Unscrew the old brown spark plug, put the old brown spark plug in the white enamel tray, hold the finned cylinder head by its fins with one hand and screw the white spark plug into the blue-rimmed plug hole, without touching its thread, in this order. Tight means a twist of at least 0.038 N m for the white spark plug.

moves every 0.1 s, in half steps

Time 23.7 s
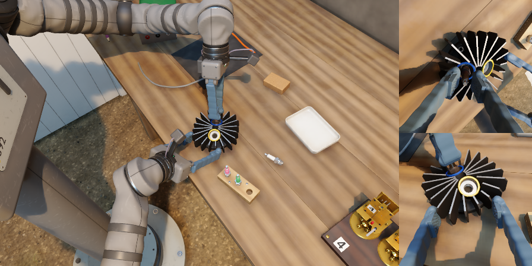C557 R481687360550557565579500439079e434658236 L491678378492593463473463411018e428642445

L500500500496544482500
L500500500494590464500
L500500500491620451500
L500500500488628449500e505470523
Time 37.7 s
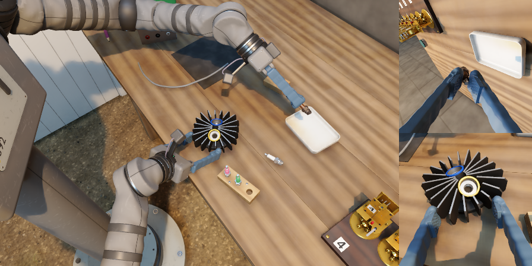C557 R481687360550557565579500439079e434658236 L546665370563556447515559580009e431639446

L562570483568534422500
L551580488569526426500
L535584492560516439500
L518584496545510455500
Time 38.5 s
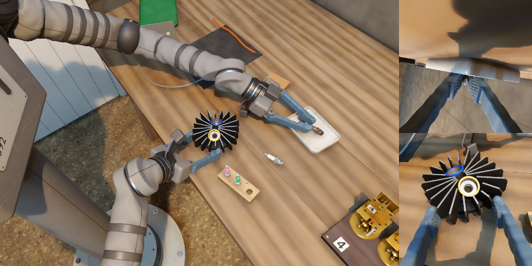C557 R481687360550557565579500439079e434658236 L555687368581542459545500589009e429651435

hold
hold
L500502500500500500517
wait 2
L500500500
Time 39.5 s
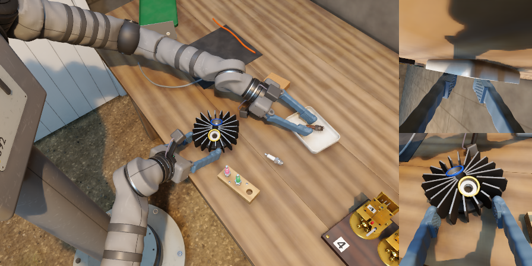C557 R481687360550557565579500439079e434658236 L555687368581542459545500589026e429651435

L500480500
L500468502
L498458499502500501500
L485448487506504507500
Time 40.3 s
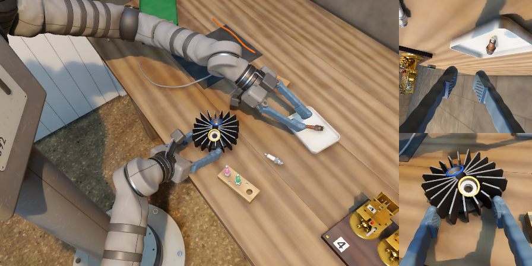C557 R481687360550557565579500439079e434658236 L546673362573553457552499586027e432643441

L409506437516520523500
L412524439516522525500
L417540444516522525500e524476496
L441546458511518520500
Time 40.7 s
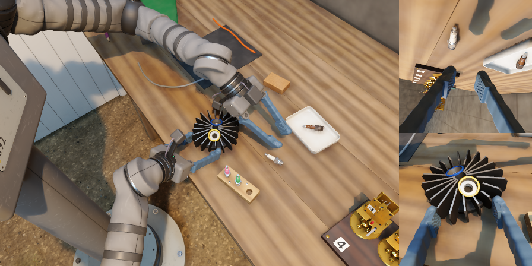C557 R481687360550557565579500439079e434658236 L530676351559567455562499579030e435639442

L464546478508512515500
L486530491
hold
hold
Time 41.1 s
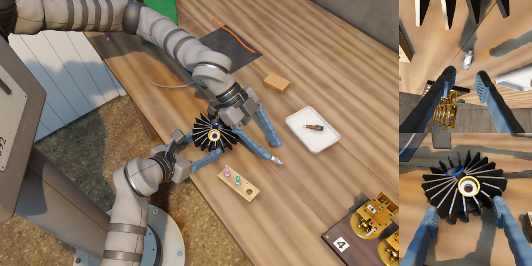C557 R481687360550557565579500439079e434658236 L526682349552572454566500575030e436638441

hold
L500520500500500500494
L502536500
L500540500
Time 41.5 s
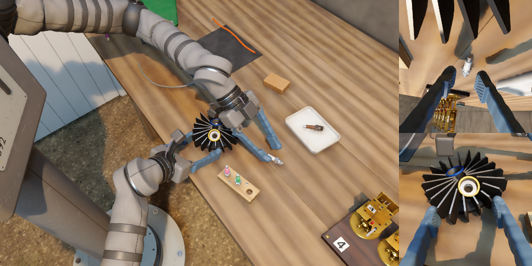C557 R481687360550557565579500439079e434658236 L526686348552572454566500575030e436639441

L502526500
L500518500
L500516500
L498514500
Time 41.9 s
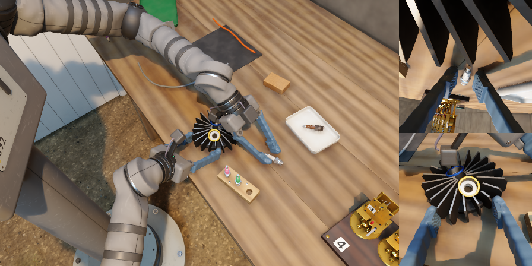C557 R481687360550557565579500439079e434658236 L526690348552572454566500575024e435641440

L500510500
hold
L500506500500500502500
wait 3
L500506500500500500490
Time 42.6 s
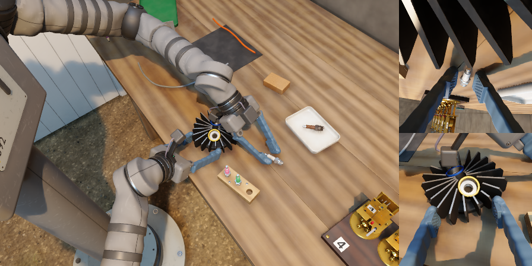C557 R481687360550557565579500439079e434658236 L526690348552572454566500575024e435641439

L500506500500500500490
L500506500500500500490
hold
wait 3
L500506500500500502486
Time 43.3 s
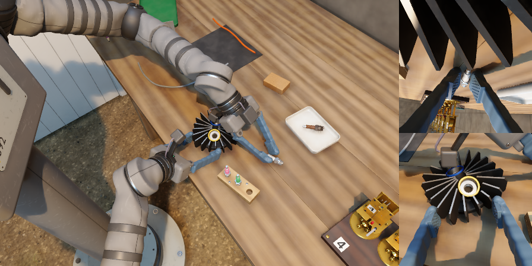C557 R481687360550557565579500439079e434658236 L526690348552572454566500575014e435642440

hold
L500504500
L500504500500500500500
hold
hold
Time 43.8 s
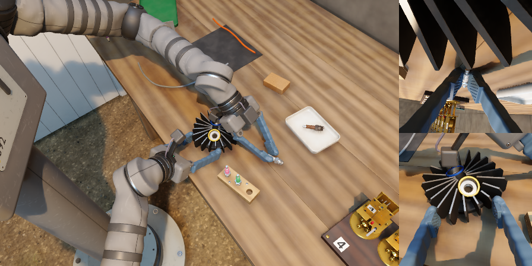C557 R481687360550557565579500439079e434658236 L526690348552572454566500575008e435641439

L500492500
L500478500
L500460500503500503500
L499448502508502508500
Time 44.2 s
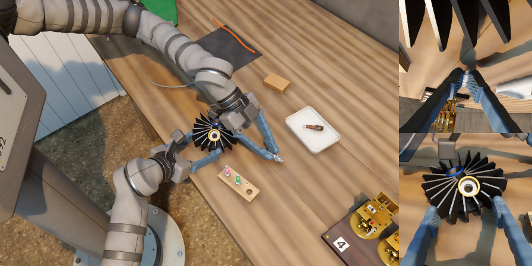C557 R481687360550557565579500439079e434658236 L526686348551573455566500575008e436640440

L495444505519504520500
L489444513532506532500
L480444521540508540500
L472442531543510543500
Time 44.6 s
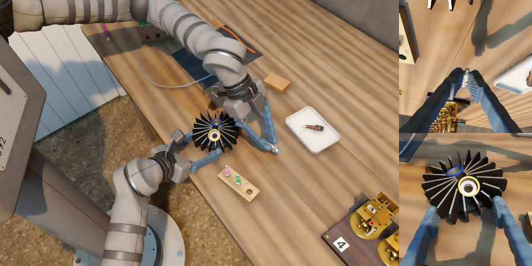C557 R481687360550557565579500439079e434658236 L524678350538586466568499573008e447626438

L459440545543514543500
L448440557543516543500
L431442574543520543500
L421446584541522544500
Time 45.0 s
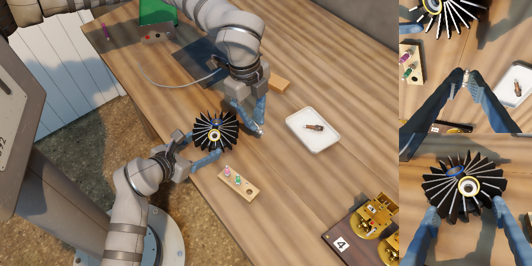C557 R481687360550557565579500439079e434658236 L514666362509599491576499565008e456606434

L414460588538524547500
L415476586536524547500
L425496573536522549500
L436510558537520551500
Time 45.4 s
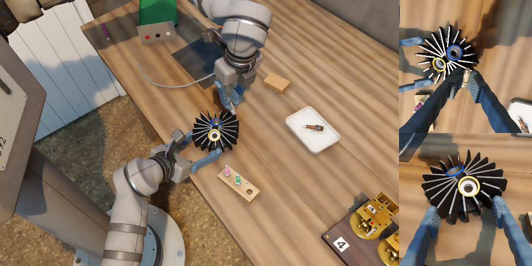C557 R481687360550557565579500439079e434658236 L499663376481597513584509554008e458592434

L449524539535516551500
L463532525534512549500
L474540510531510546500
L484544500528508539500
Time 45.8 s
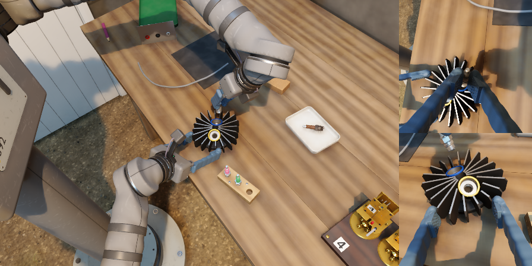C557 R481687360550557565579500439079e434658236 L493669380455583534583524551008e465589418

L492542492518504525500
L496534491
L498522492
hold
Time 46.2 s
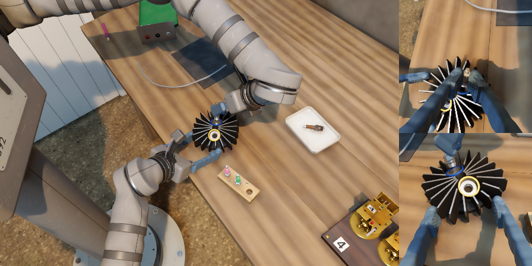C557 R481687360550557565579500439079e434658236 L492674379449577539581528551008e468593406

L500502498
hold
hold
L500500500
L500504498
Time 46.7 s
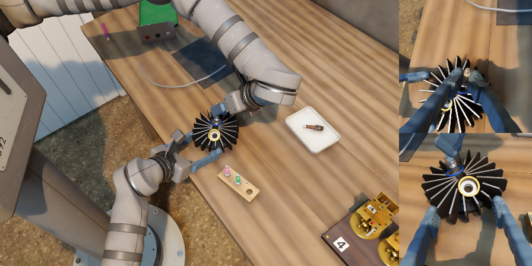C557 R481687360550557565579500439079e434658236 L492674379450577539581527551008e467593406

L498508499500500498500
L497510497
L497512497
L497512495
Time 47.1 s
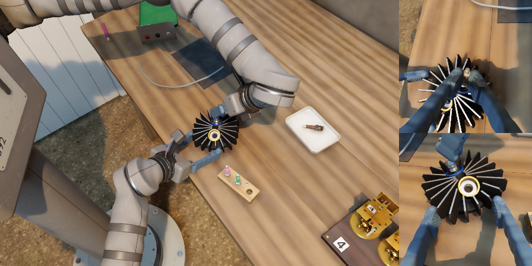C557 R481687360550557565579500439079e434658236 L491676378450578539582527551008e467594406

L499510494
L499508496
L499508496
L499510496
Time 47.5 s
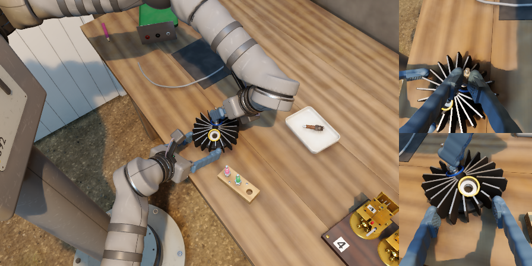C557 R481687360550557565579500439079e434658236 L491678377450578539582527551008e467596406

L499508496
L500506498
hold
hold
L500500498500500500511
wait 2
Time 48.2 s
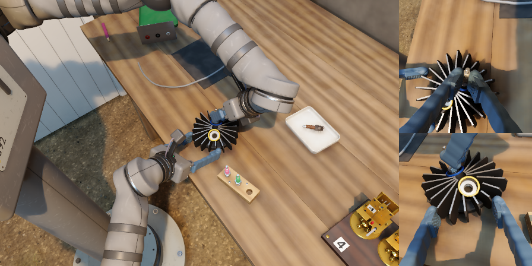C557 R481687360550558565579500439079e434657236 L491679377450578539582527551007e467596405

hold
hold
hold
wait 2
L500498502498498499500
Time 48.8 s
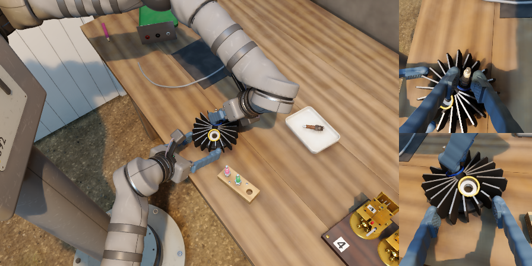C557 R481687360550558565579500439079e434657236 L491679377450578539582527551019e467596405

L499496504483494490500e488508562
L499492506468490479500
L500492508456486471500
L501492506452484470500
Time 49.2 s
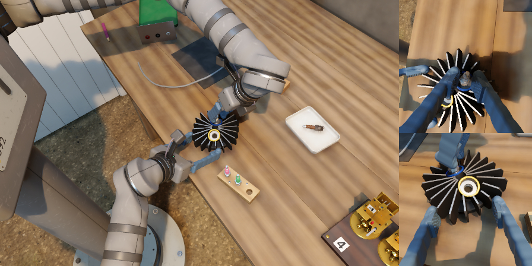C557 R481687360550557565579500439079e434657236 L491678378455585527582526551019e463598421

L501496504452484470500
L501500504452484470500
L500504502452484470500
L498504500450484471500
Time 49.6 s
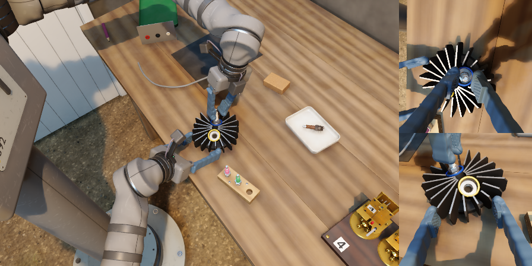C557 R481687360550557565579500439079e434657236 L491678378474596493582526551019e451606443

L498506500450484471500
L500506500455478474500
L500504500474444494500
L500502500492410520500
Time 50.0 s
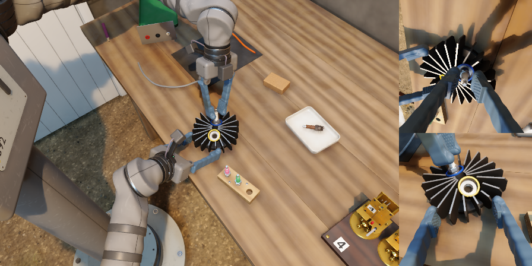C557 R481687360550557565579500439079e434657236 L491679378492593465577528558019e435615458

L500502498503386540500
L500502500507378548500
L500502500508376550500e494530491
L500500500509376549500
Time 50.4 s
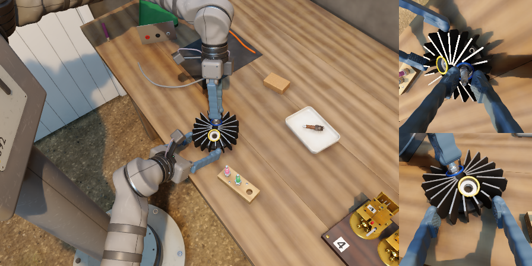C557 R481687360550557565579500439079e434658236 L491679378494593463510538592019e432619458

L500500500509376549500
L500500500509376549500
L500500500508376550500
L500500500509382547500
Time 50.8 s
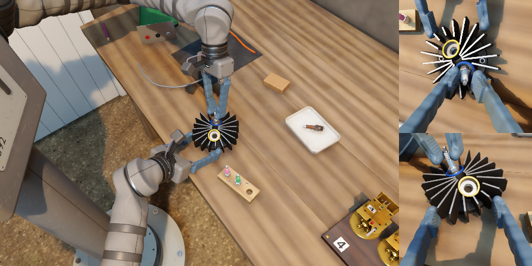C557 R481687360550557565579500439079e434658236 L491678378494593463433524570019e431624457

L500502500505418532500
L500500500504460516500
hold
L500500500
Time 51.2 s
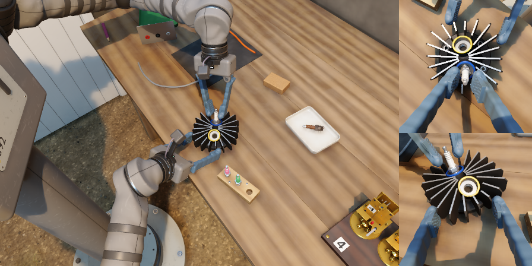C557 R481687360550557565579500439079e434658236 L491679378494593463410511542019e431626456

hold
L500500498500500500481
L500500498500502500500
L499500496499512496500
L500500498495548481500
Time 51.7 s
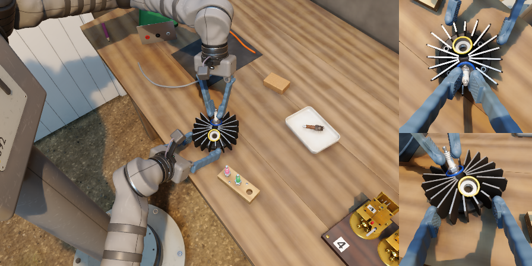C557 R481687360550557565579500439079e434658236 L491679378494593463410511543010e431626456

L500500498494588464500
L500500498491616455500
L500500498492626450500
L500500498490628449500
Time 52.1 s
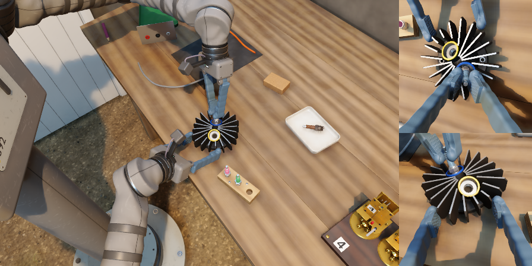C557 R481687360550557565579500439079e434657236 L491679378494593463449529581009e432622457

L500500498492628448500
L500500498492628448500
L500500500492628448500
L498502500492628450500
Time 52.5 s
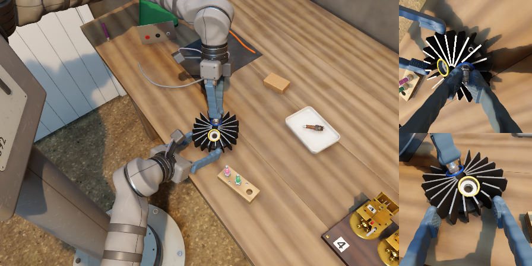C557 R481687360550557565579500439079e434657236 L491679378494593463531537587009e433617458

L500502500492628450500
L500502500492628450500
L500502500490628449500e503488503
L500502500490628449500
